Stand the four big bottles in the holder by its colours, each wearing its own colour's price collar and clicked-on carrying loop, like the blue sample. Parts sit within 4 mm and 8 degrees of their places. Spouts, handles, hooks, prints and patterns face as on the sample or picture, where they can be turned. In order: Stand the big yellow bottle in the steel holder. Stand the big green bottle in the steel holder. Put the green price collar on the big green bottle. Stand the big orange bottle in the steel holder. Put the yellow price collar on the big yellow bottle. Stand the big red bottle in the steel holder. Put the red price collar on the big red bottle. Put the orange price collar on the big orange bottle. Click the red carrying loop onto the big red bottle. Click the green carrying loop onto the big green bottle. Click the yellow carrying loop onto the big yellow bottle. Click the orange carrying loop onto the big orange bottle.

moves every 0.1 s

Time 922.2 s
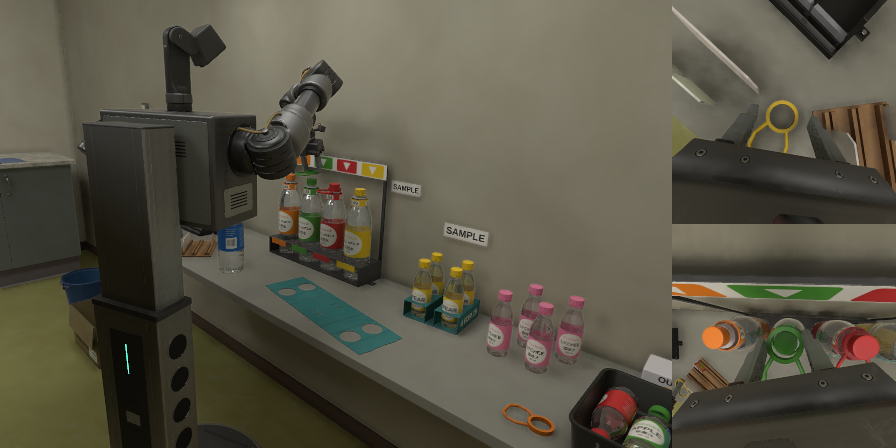C515 R481566678518593533588500452049e489486599 L327649720511587549598500478069e291545650

R499514499 L501515504
R499511499 L501512503
R500508500 L500509501500499500470
R500507499 L500504500
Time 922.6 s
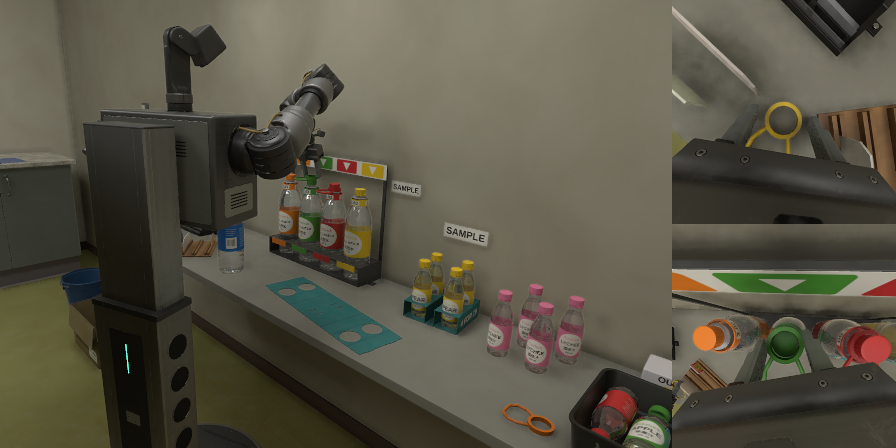C515 R480570678518593533588500452049e490488600 L327654721511587549598500479069e294548651

R500506499
R500504499
hold
R500500500
hold
L500500500
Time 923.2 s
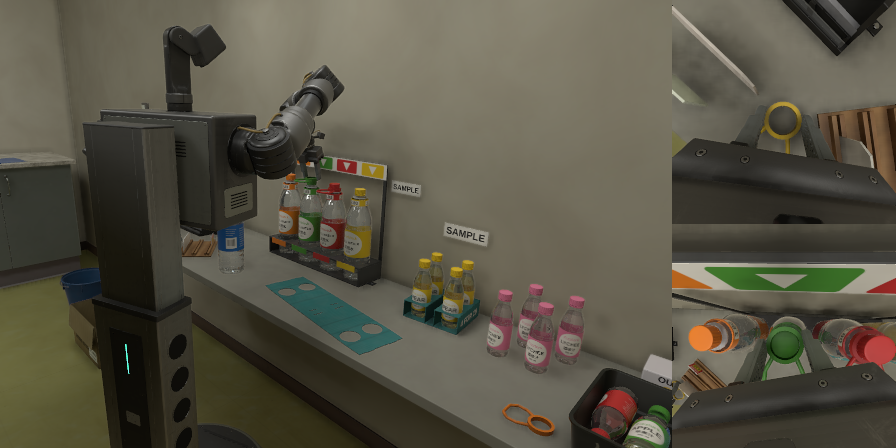C515 R480572678518593533588500452049e490489600 L327654721511587549598500479049e294549651

hold
hold
R500508500
R500515500
R501516500
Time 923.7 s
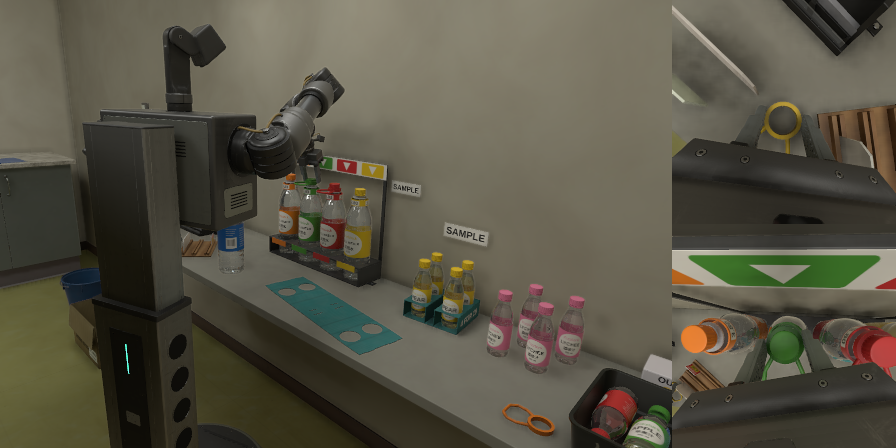C515 R480576678518593533588500452049e490491601 L327654721511587549598500479049e294549651

R501510500500500500510
R500505499500500500508
hold
hold
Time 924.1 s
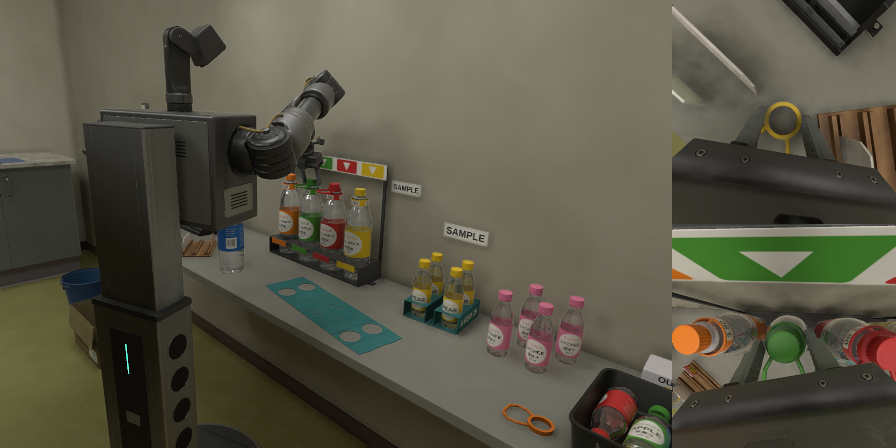C515 R480577678518593533588500452057e491492602 L327654721511587549598500479049e294549651

R501499501
R501494502
R501490502
R501491501
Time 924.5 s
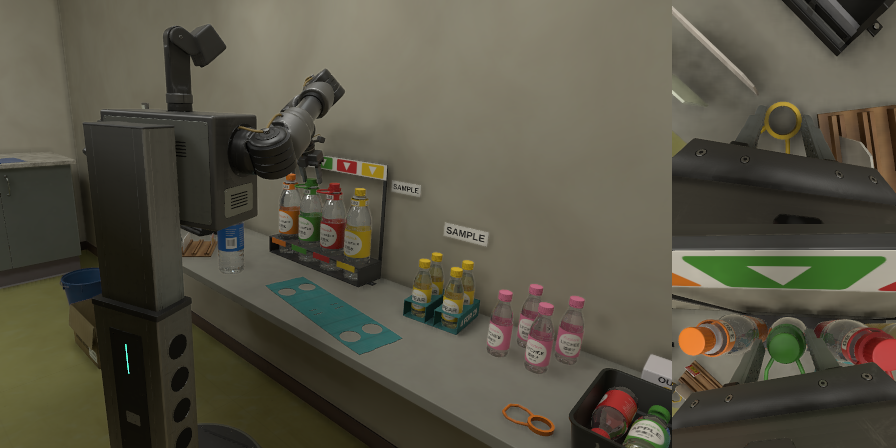C515 R481576679518593533588500452057e491492601 L327654721511587549598500479049e294549651

hold
R500499500
hold
R500500500500500500485
hold
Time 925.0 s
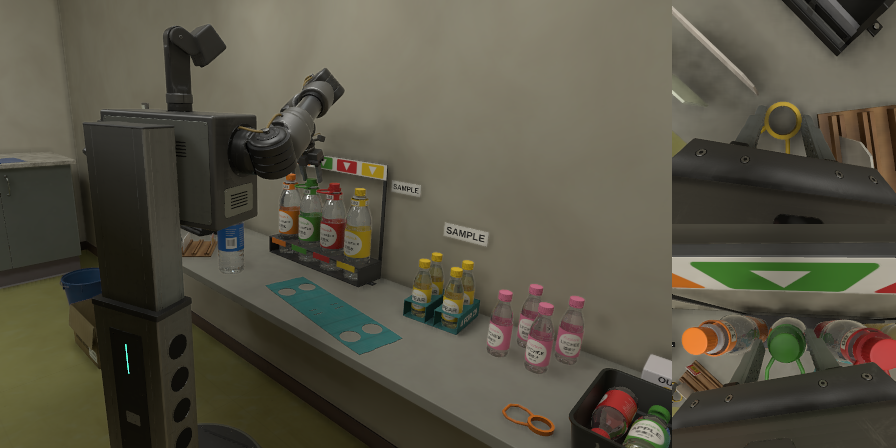C515 R481575679518593533588500452057e490491601 L327654721511587549598500479049e294549651

hold
hold
R500502500
R500506500
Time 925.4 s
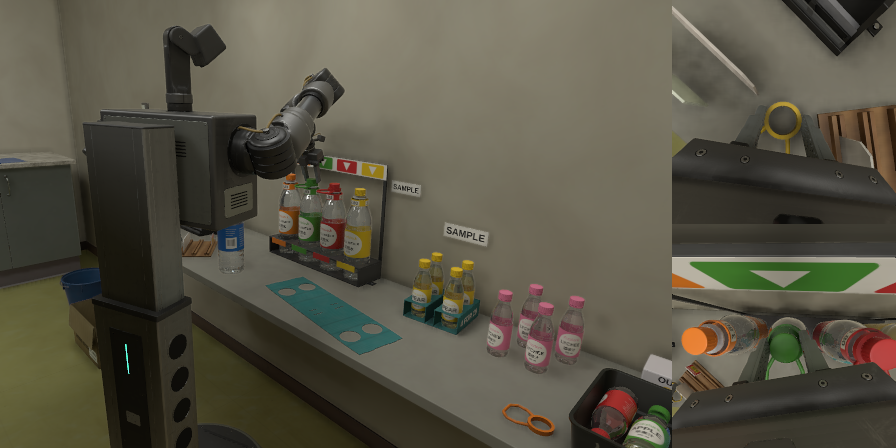C515 R481575679518593533588500452042e490491601 L327654721511587549598500479049e294549651

R500510500
R500514500e498505503
R500519500499500500500
R500522500
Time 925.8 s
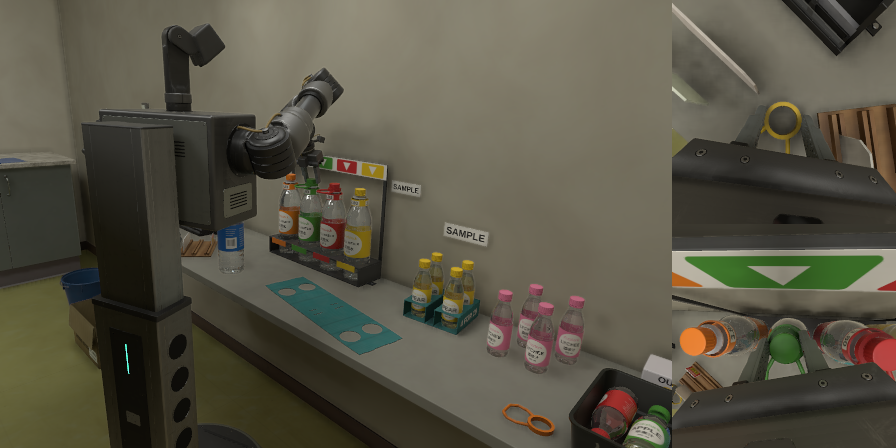C515 R481575679519592534587500452042e490491602 L327654720511586549598500479049e294549651

R501524500
hold
hold
R500512500 L502490502
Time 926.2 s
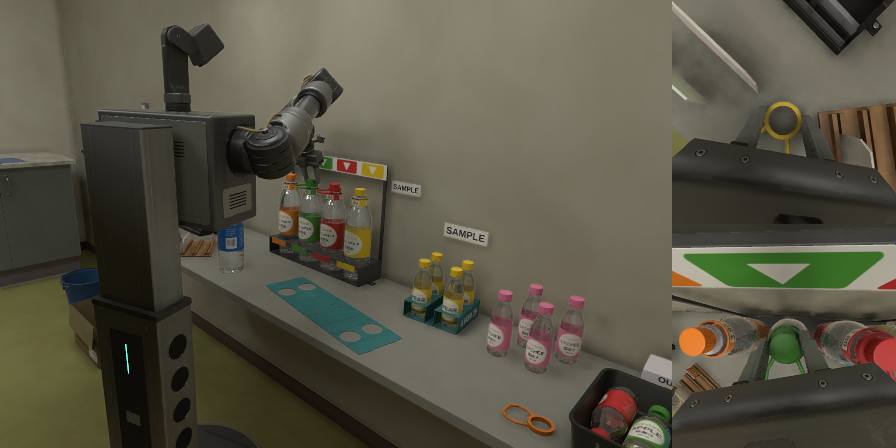C515 R481576679519592535587500451042e490492602 L327654720511586549598500479049e294549651

R501500499 L503477501
R503482498 L508462498500499500500e487475495
R506464493499501500515 L514453493501498500500e486471494
R516456480503503499500 L522449486502497500500
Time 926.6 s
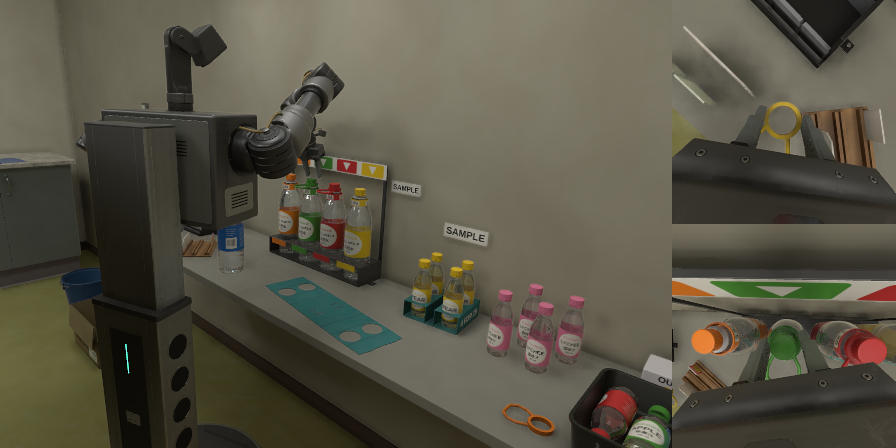C515 R482568678519593533587499451042e490487600 L330639719510586550598500481049e289541649

R527464466505506498518 L528451480501497500500
R535474461506509497500 L535455477501497500500
R539482460506511496500 L540459477501497500500
R540487459505511496500e531479468 L541462477500497500500
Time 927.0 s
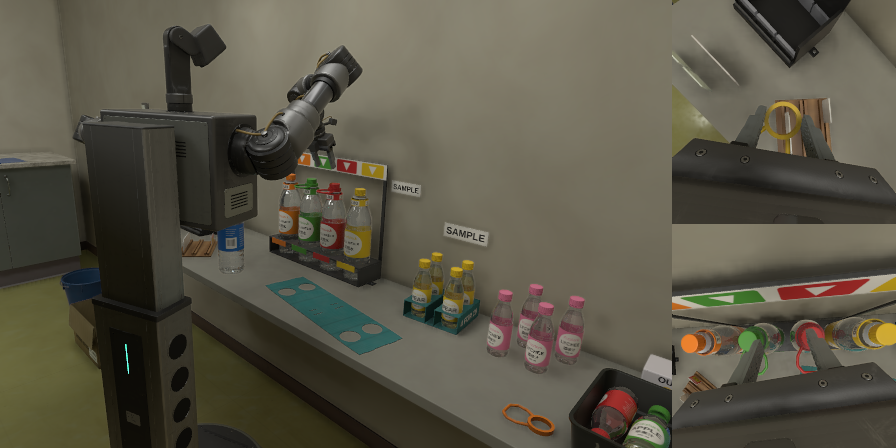C515 R493558664526589537581500442060e502477587 L342623710508585552599500485049e287533649

R539489459505511496500e529482468 L540463478500497500500
R540492458504511496500e528487469 L540461478500497500500
R542497458504511497500e528493470 L541460478500497501500
R544502459503511497500e528497472 L541458480500497501500e538469521
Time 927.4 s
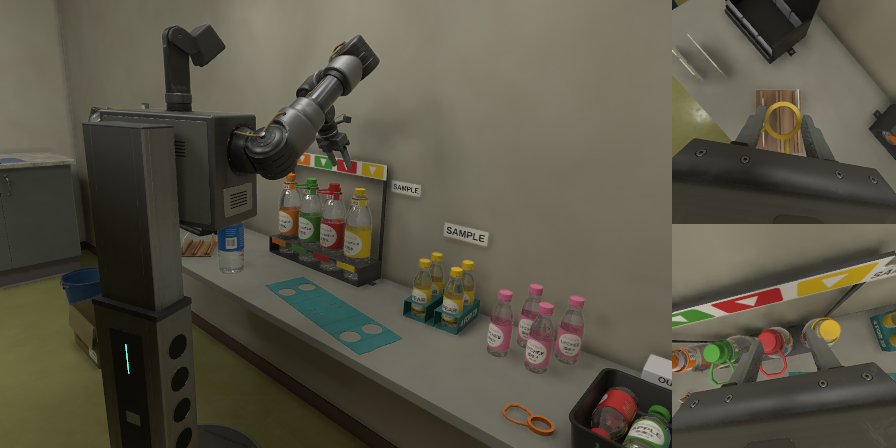C515 R510555645538585538571500429060e513471574 L358605700506585553599500489049e296525654

R545507462502511498500e527500475 L541458481499497501500e542464519
R545513464501511498500 L540458482499497500500e546453515
R544516466501511499500 L539458483499497500500e551446510
R544520467500511499500 L538456483499497500500e552439502
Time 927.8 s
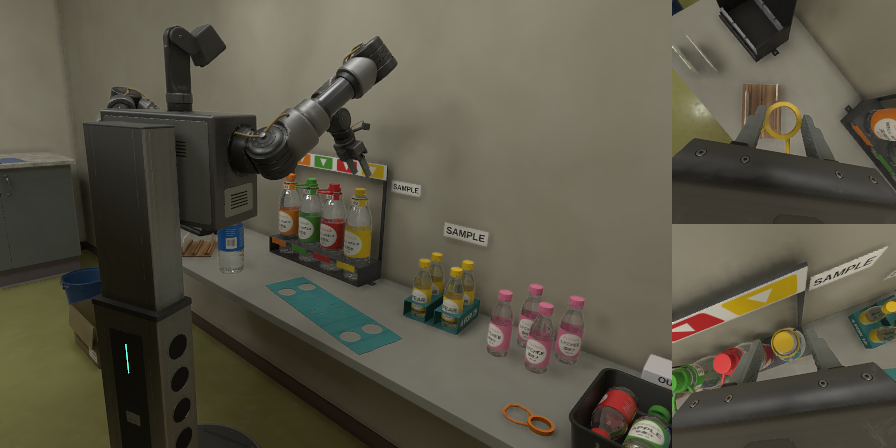C515 R527560630545583533560500420060e524473563 L374589693504585553600500492049e314508660

R545523469499511500500 L538455483499496501500e550442497
R544528470499511500500 L538455483498496501500e549444490
R542531472499511501500 L538456484498497500500e545448485
R537536475499511502500 L538456484498497500500e541453482
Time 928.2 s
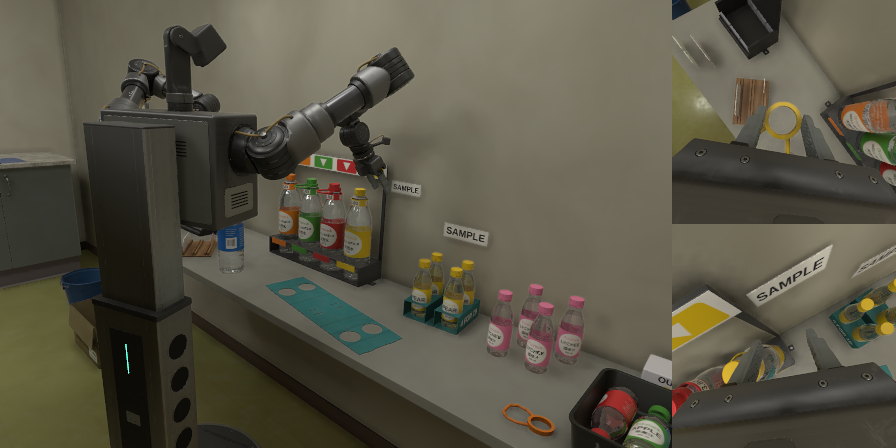C515 R544571618548584525547500412060e534480556 L388571686502586552600500497049e332485655

R531539478499511502500e527536492 L538458484e540456477
R521540484499508502500e522537498 L534465486499498500500e535464478
R512535491499505501500 L529473488499498500500
R505526497 L521485491
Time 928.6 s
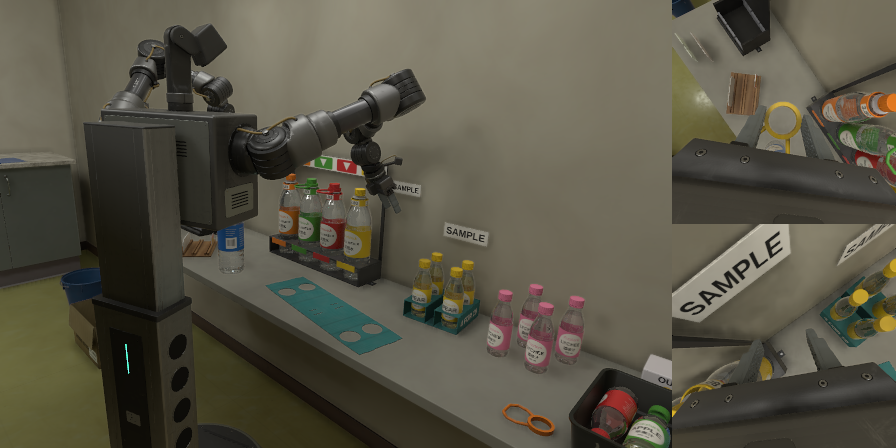C515 R552586612548585519538500407060e542492554 L401558679500586551600500500049e346471647

R500517500500501500500 L513495495
R498508501 L505500498
hold
hold
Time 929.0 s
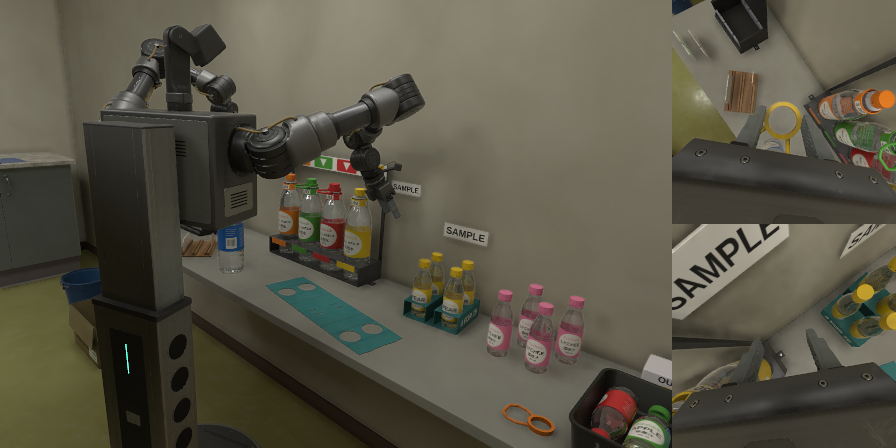C515 R551589612548585519537500407060e543495556 L403557678500587550600500500049e350470646

hold
L500500500
B500500497
B500500487
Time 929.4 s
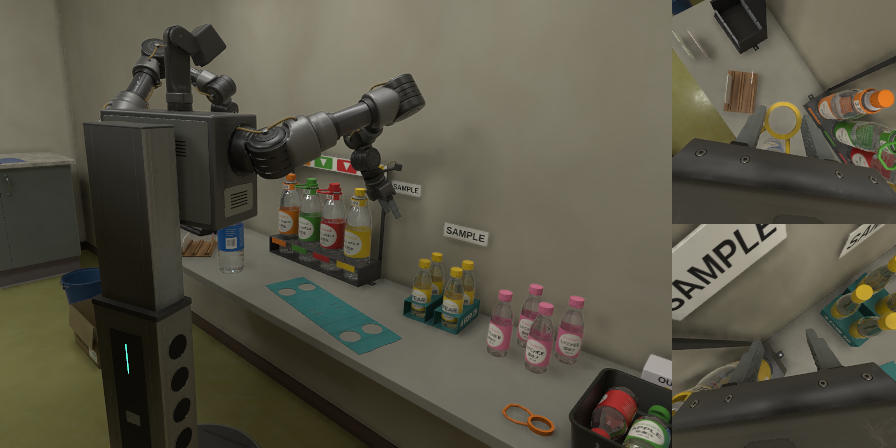C515 R552589611548585519537500407060e543495555 L404557678500586550600500499049e350470646

B500500472
R502500498 L502500499 B500500457
L504499498 B500500445
R502501497 B500500437
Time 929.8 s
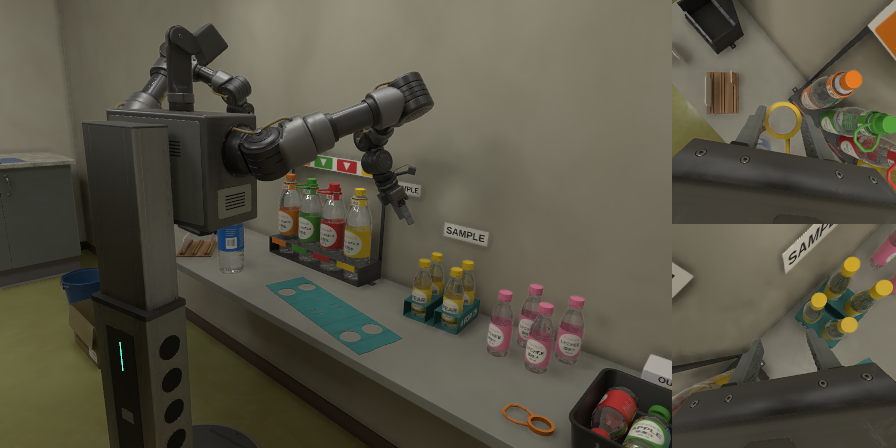C515 R562589589551585512524500403060e545495538 L425557676507587550599500486049e364470651

B500500430
B500500427
R499499499 L499500500 B500500427
B500500431
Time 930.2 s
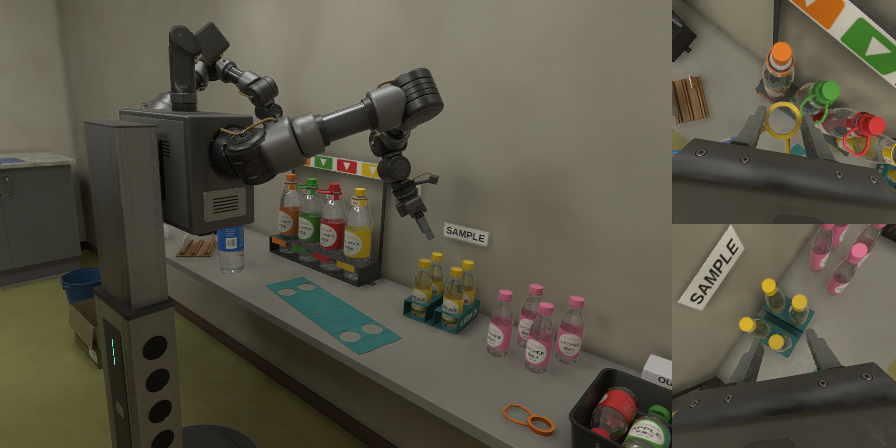C515 R570589551552585501502500400060e544495505 L456557666518586547593500465049e391470655

B500500435
B500500445
R499499501 B500500456
R499499502 B500500468
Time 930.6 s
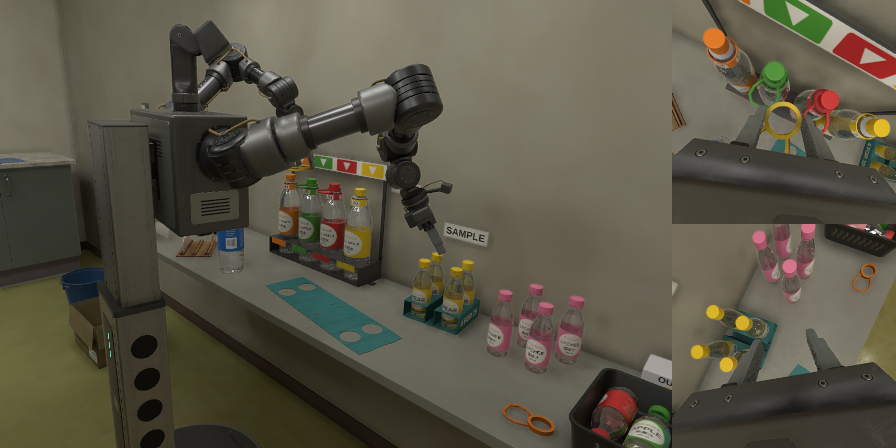C515 R572589523551585493486500401060e537495480 L477557654525586544587500450049e412470654

R499499503 L498500502 B500500484
R499500503 L497500502
hold
hold
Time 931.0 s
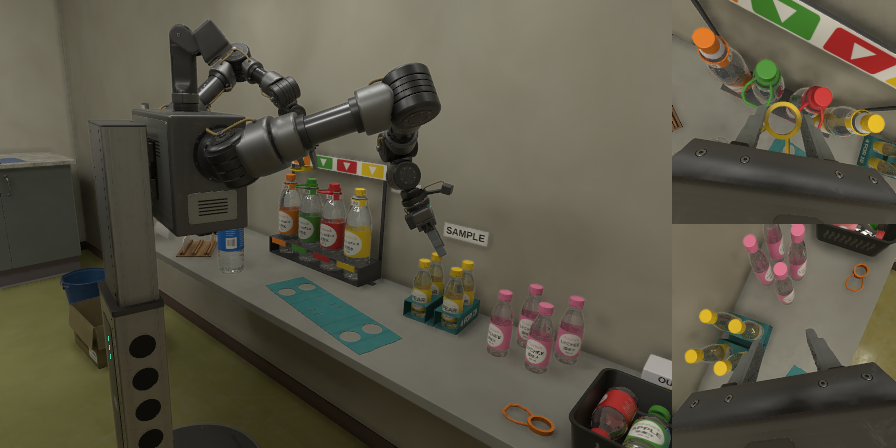C515 R571589521551585492485500401060e536495477 L478557654526586543586500449049e415470653

R500499500
hold
hold
hold
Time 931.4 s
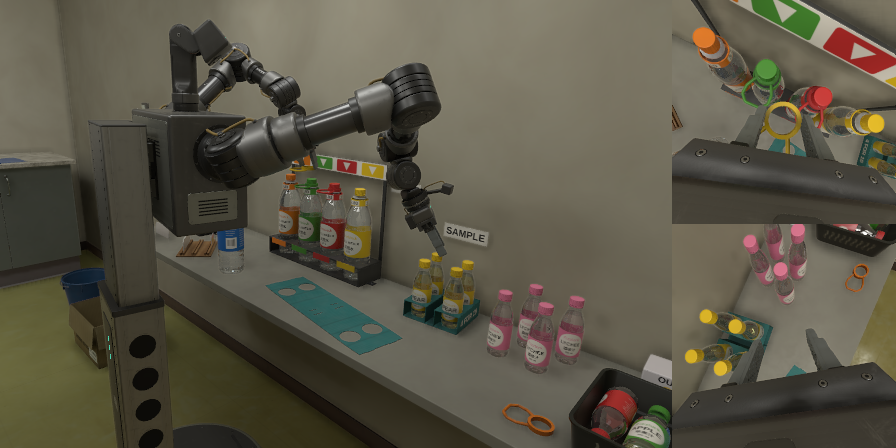C515 R571589521551585492485500401060e536495477 L478557654526586543586500449049e415470653

hold
R505504492500501501509e503510487 L509498496
R511509482e504518477 L520497491
R518518470501504503500e504523469 L534498484
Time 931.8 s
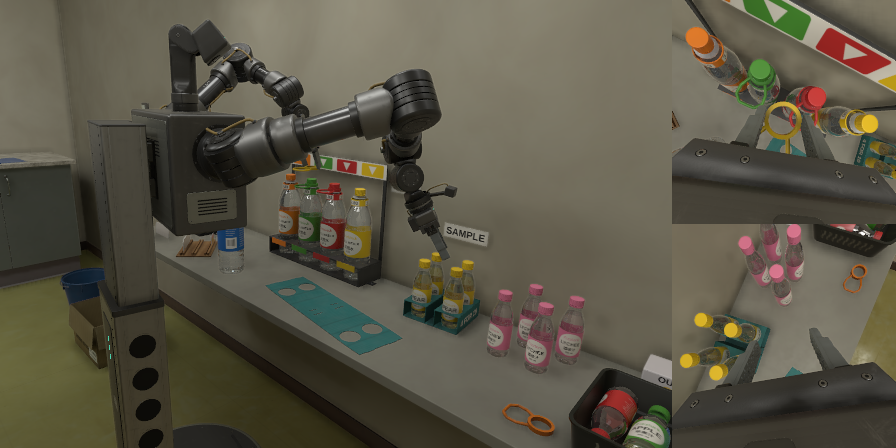C515 R573591517550586491484500401069e536499473 L482557652526587543586500449049e418470651

R522525463501505504500e503528466 L544500480500499500500
R524528460501506504500e502532463 L550502479
R524529460501506503500e500535464 L552504480500499500500
R524529459500506502500e498535466 L553504481500499499500
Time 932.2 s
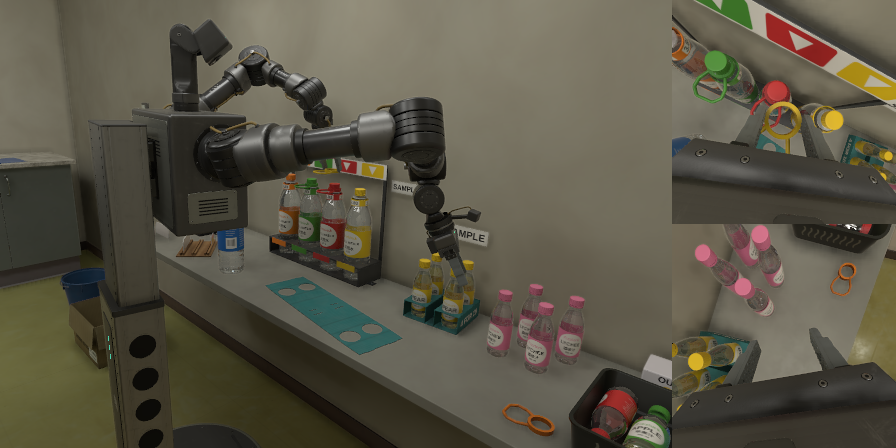C515 R582602501545589489475500403069e537510459 L502558643524587543587501450049e433473640

R524530457500507502500e496535469 L552505483
R524530456500507501500e495531473 L548505485
R524530457500507499500e494527477 L540505488501499500500
R523529456500506498500e494523479 L531506491
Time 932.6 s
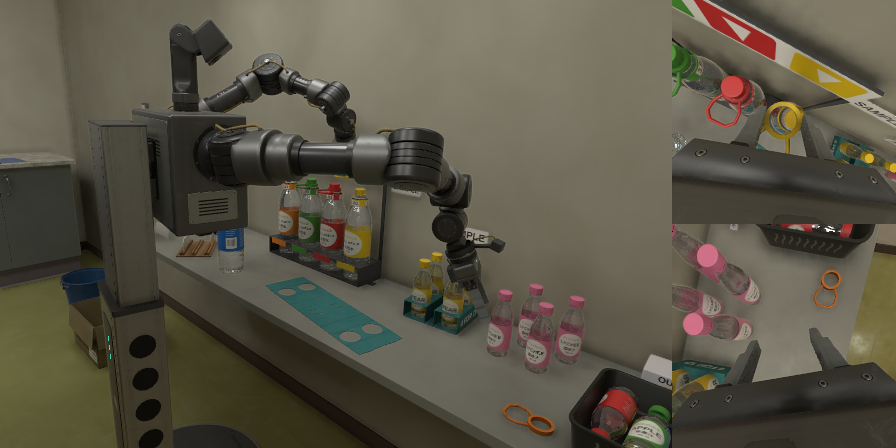C515 R591614483543589484466500406069e534523449 L520560636524587544587501452049e447480626

R522529456500506498500e495520483 L521507494
R521528456499506497500 L511506497500500499500
R521528457499506496500 L505505499
R521528457498507495500e496520491
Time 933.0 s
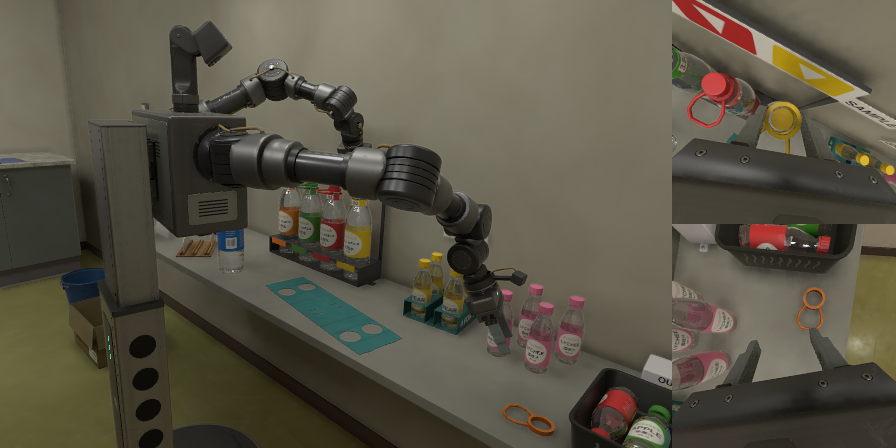C515 R599626465544587480459500409069e532530443 L524562635524586544588500452049e451485621

R521529456498507494500
R520531457497506494500
R519532458497506493500
R516529466497505494500
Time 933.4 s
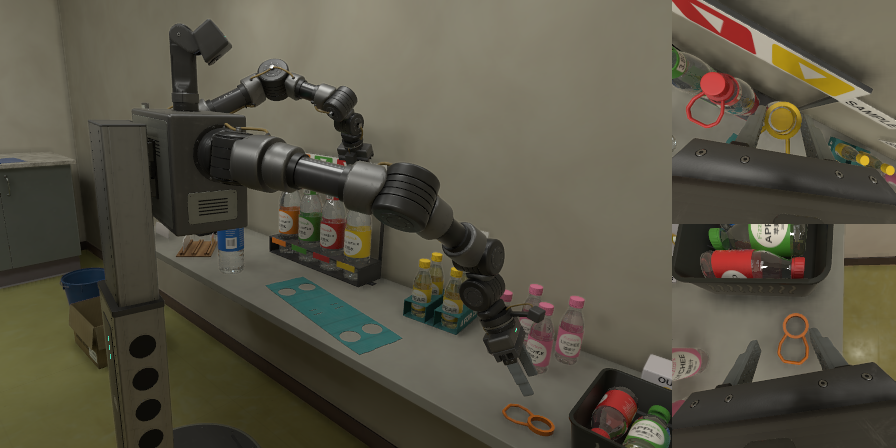C515 R606638448549583472450499413069e531539443 L524562635524586544588500452049e451484621

R513525475498504495500
R508520486499502496500
R503514493
R501507499500501499500
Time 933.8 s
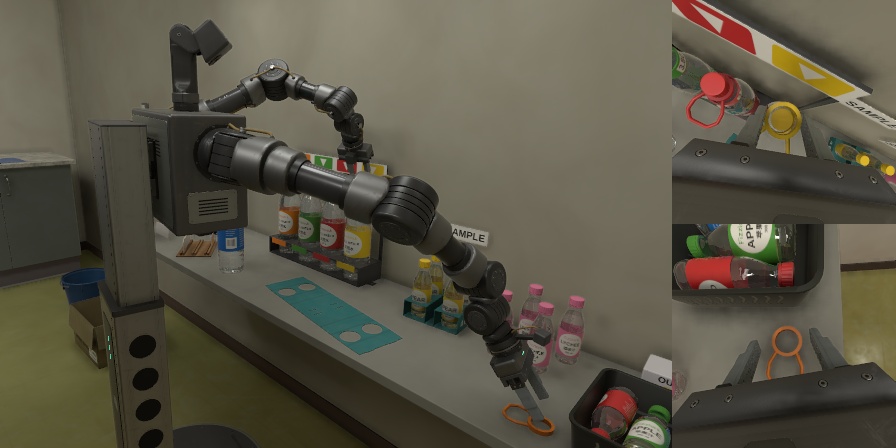C515 R609645442551580469448500415069e532545446 L524562635524586544588500452049e451484621

R500502500
hold
hold
R501507499 L500507500
R503514498 L501513500499500500500
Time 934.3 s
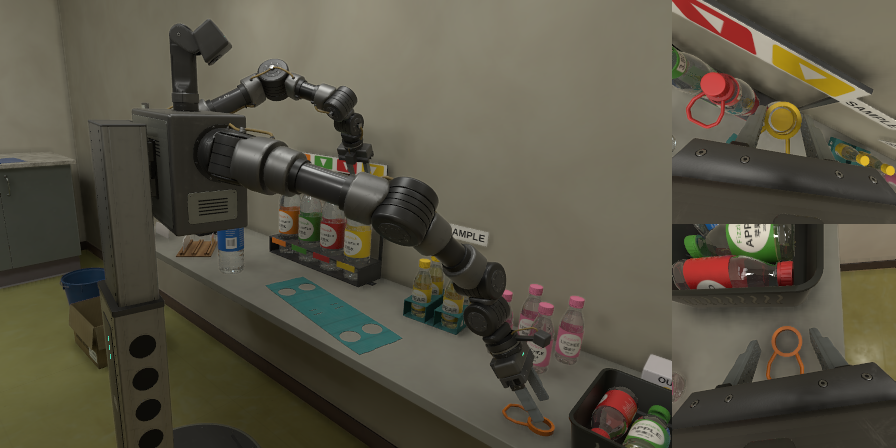C515 R609646442551580469447500415069e532547447 L524563635524586544588500452049e452485621

R504517498499501500500 L501516500
R503515499 L501514501
R502511500 L500512500
R501508499500500499470 L499508500
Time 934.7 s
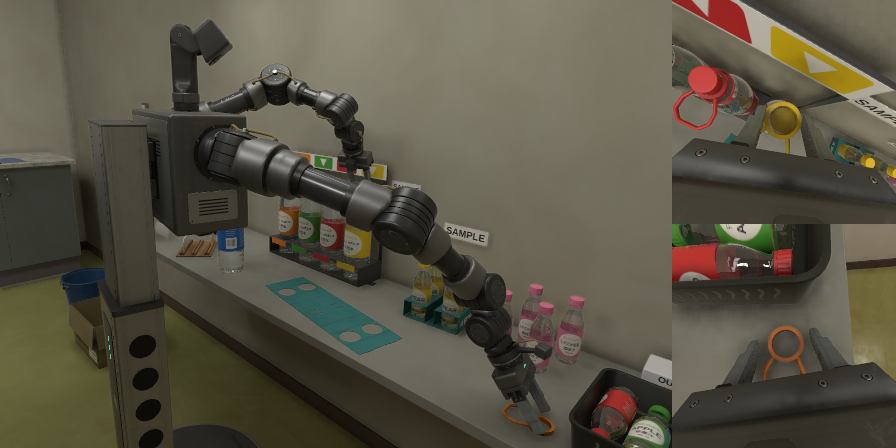C515 R611653441551580467447499415069e533552451 L525569635524587543588500452049e453488623

L499506499
L500506500
hold
hold
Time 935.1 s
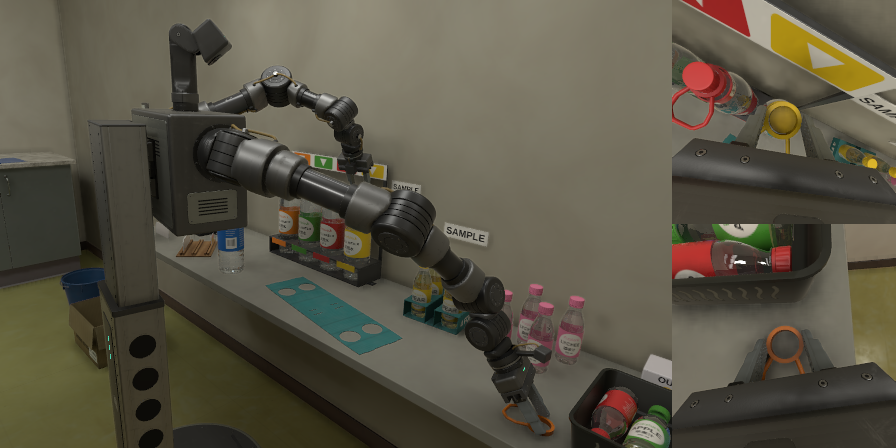C515 R611654441551579467447500415049e533553452 L525571635525587544588499452049e454490623

hold
hold
hold
hold
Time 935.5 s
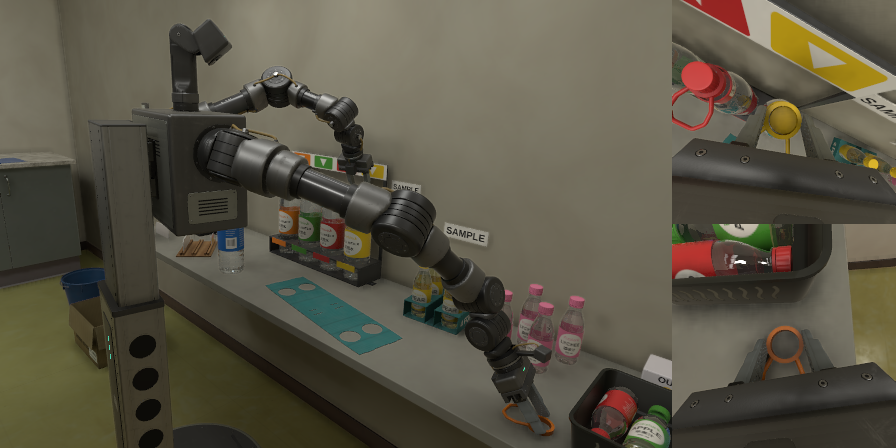C515 R611654441551579468447500415049e533553452 L525571635524587543588500452049e454490623

hold
L499508500
L499515500
L499516500
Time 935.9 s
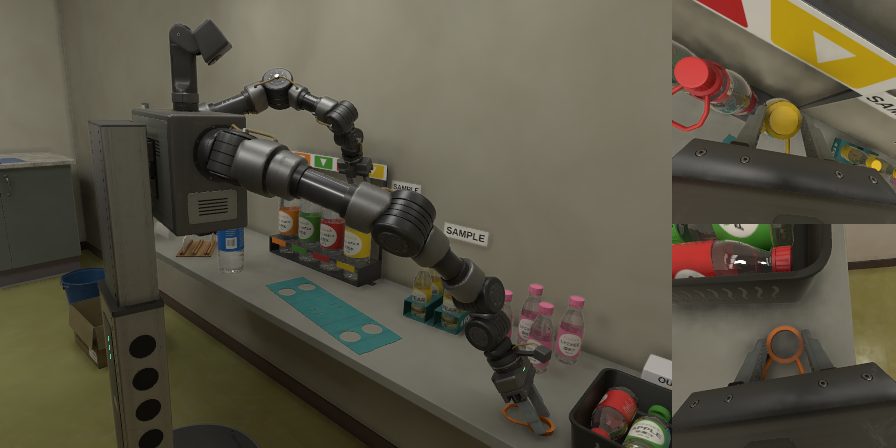C515 R611654441551579468447500415049e533553452 L525574635525587543588499452049e454491623

L499510501500500500510
L499505500500500500508
hold
hold
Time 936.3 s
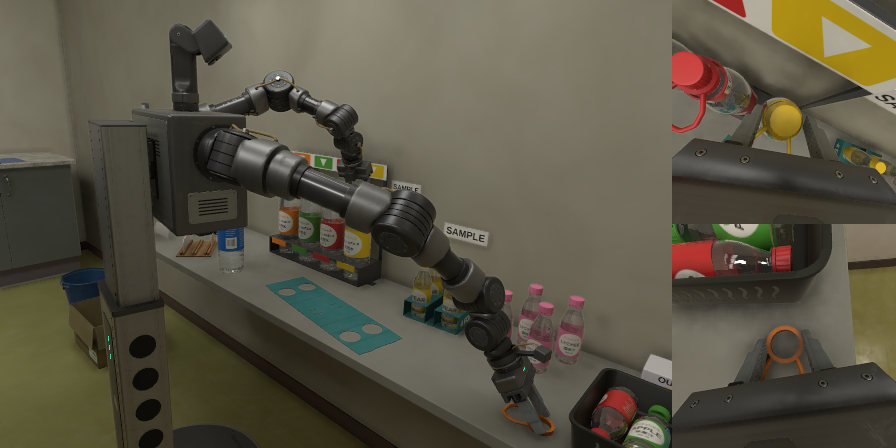C515 R611654441551579467447500415049e533553452 L524577635524587544588500452057e455493624

L500499500
L501494501
L501490502
L501491502
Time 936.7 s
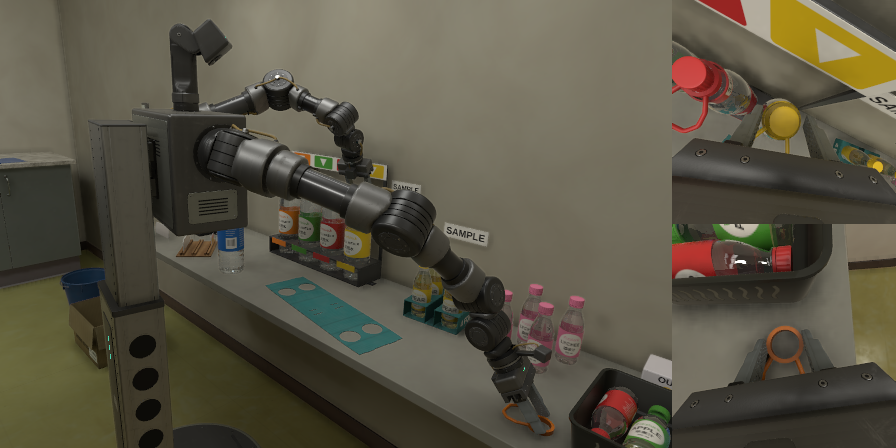C515 R611654441551579467447500415049e533553452 L525574635524587543588500452057e454492624

hold
hold
hold
L499500500500500500485
hold
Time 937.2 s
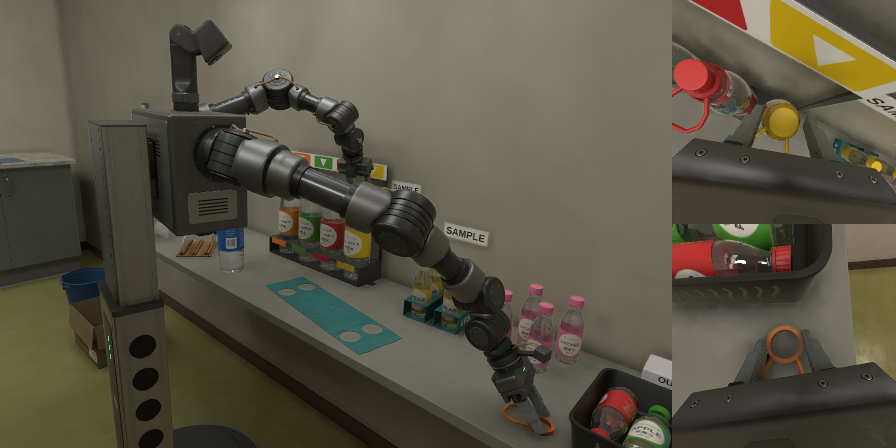C515 R611654441551579467447500415049e533553452 L525574635524587543588500452057e454492624

hold
hold
L500500501
hold
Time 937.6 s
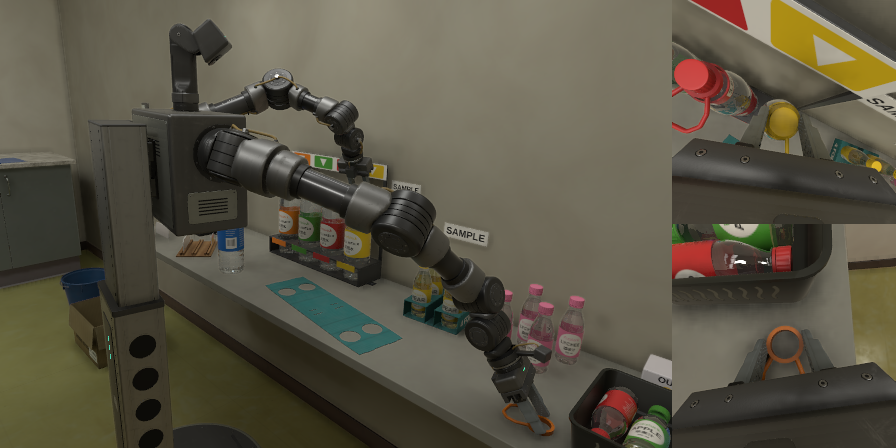C515 R611654441551579467447500415049e533553452 L525574635524587543588500452042e454491624

L500502500
L500506500
L500510500
L499513500
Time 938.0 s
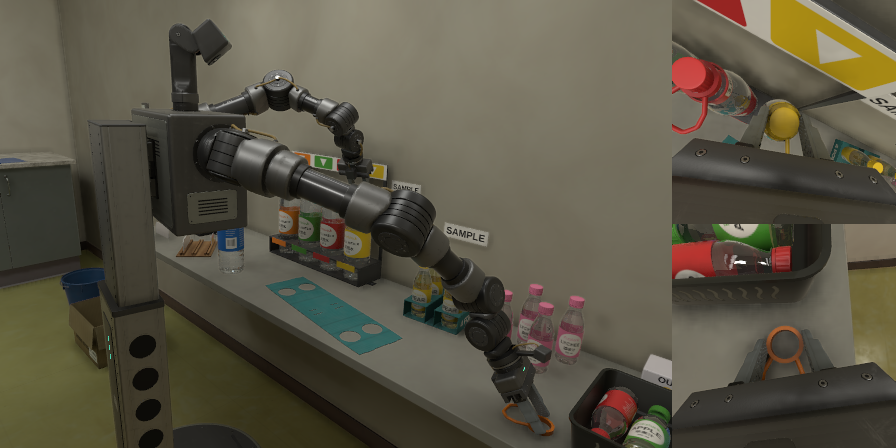C515 R611654441551579468447500415049e533553452 L525575635525586544588499452042e455492624

L499516500
L500519500
L500521500
hold
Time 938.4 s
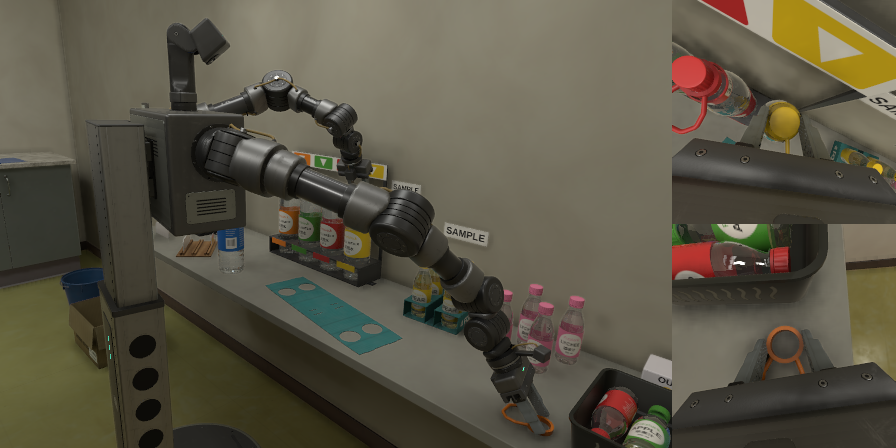C515 R610653440552579468447500415049e533553452 L525575635526585545588499452042e455493624

hold
hold
R499492507500499501500 L500510501
R496482514500498501500 L500498501
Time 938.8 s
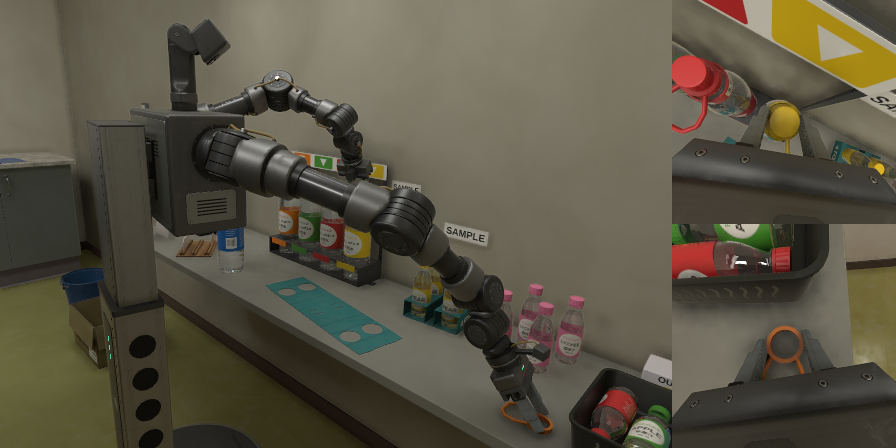C515 R610652442551580468447500415049e533552451 L525575635525586545588500452042e455493623

R490475526501496502500 L498481502496501502500e492484500
R482472536501494502500e500473487 L493464502496502502515
R477470543501493502500e500473490 L478460506495503502500
R474468546501493502500e501476495 L462468510494504503513
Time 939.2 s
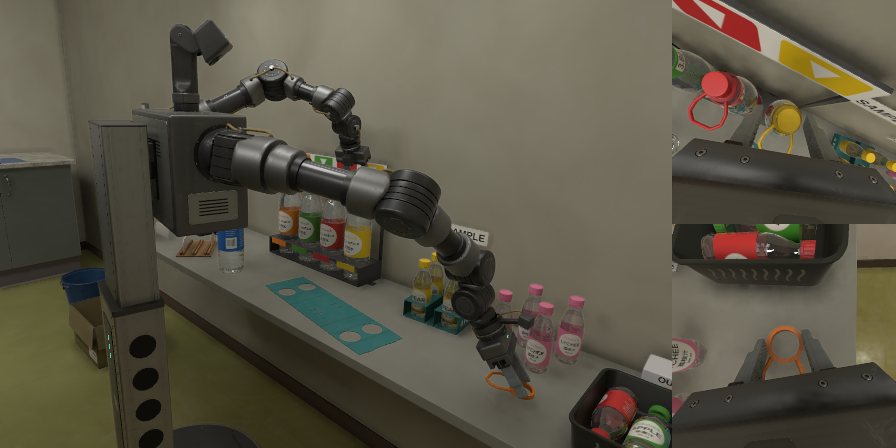C515 R604641456552581474454500411049e533542446 L520564637523589540586500449060e450485626

R475469548501493502500 L452481517494505503500
R476470550500492502500 L450491519495506502500
R476471550500492502500 L450499519498505501500
R476471549500492502500 L449504517500505501500
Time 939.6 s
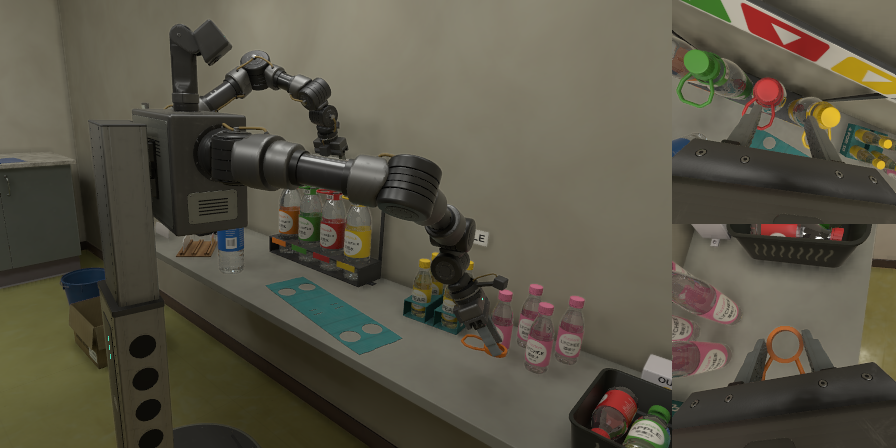C515 R595629476553583480464500407049e533535445 L501560645524591534582499443060e434476643

R476471547501492502500 L450508515502505500500
R475471548501492502500 L451511516503505498500
R475470548500493502500e509484523 L458513515503504498500e467499524
R475469549500493501500e510481529 L467514513503503498500
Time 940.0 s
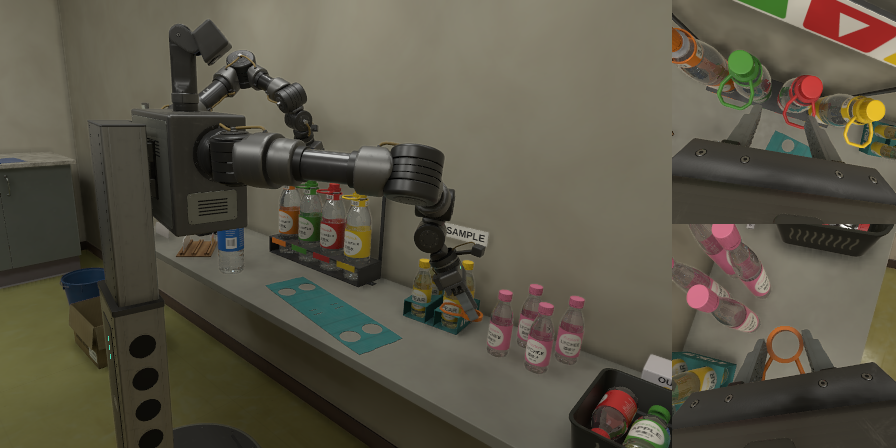C515 R586617495553584486474500403049e536530451 L483564652529589535578499438060e419476656

R475470547500493501500 L479512508503502498500
R475470547500492501500e508477534 L489509503
R475470545500492501500e506470537 L496505501501501500500
R475468546500492500500e504464543
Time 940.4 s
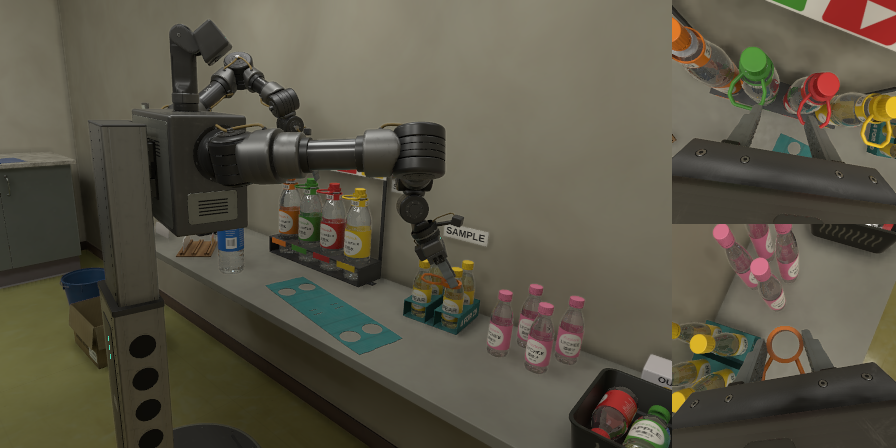C515 R577605514553584492485500401049e540521464 L479568653531588537577500436060e416477659

R473468546500492500500e500460545
R473467547500492500500e496458546
R473468545500493500500e492457545 L499500500
R474467544500493500500e489461544
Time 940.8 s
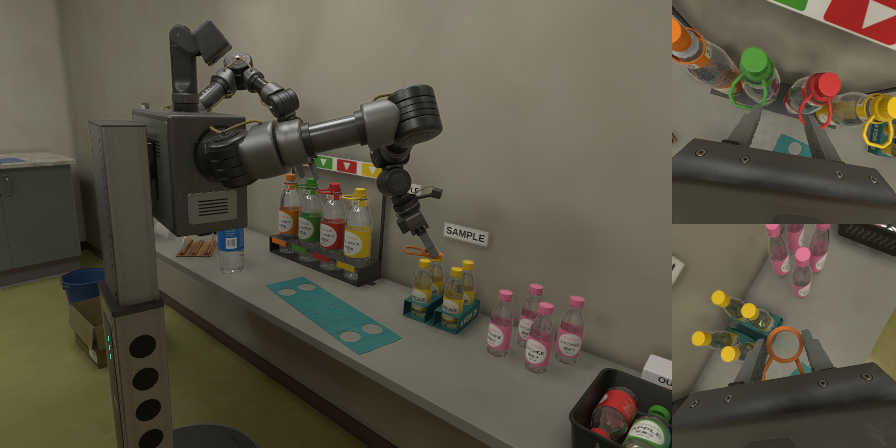C515 R567592533555584498495500400049e539505482 L479568653531588537577500436060e416477659

R474467544500492500500e485461542
R474467544500492499500e481462541
R473467544500492499500e480467538
R473467544500492499500e479471535
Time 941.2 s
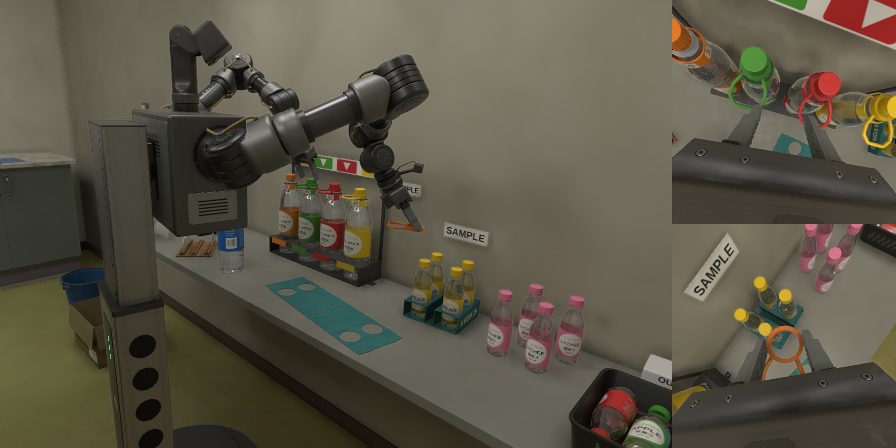C515 R557579550556583503506500400049e533490498 L479568653531588537577500436060e416477659

R473467544500492499500e474467535
R473467544500492498500e471467533
R473466544501492498500e471472531
R472467545501492498500
